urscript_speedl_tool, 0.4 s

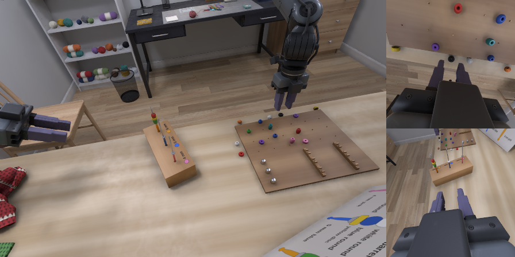R -360 321 348, 83 52 19, 22 0 -98, 30. L 269 466 554, 0 100 0, -99 0 -16, 30. Base. Camera 512, -7 70 71, 99 10 0

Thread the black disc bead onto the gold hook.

speedl(in_tool([0.000, 0.000, 0.000, 0.00, 0.00, 0.00]), a=5) # right
rq_move(172) # right
speedl(in_tool([-0.006, 0.000, 0.030, 0.00, 0.00, 0.00]), a=5) # left
rq_move(175) # left
set_base([0.000, 0.000, 0.000])
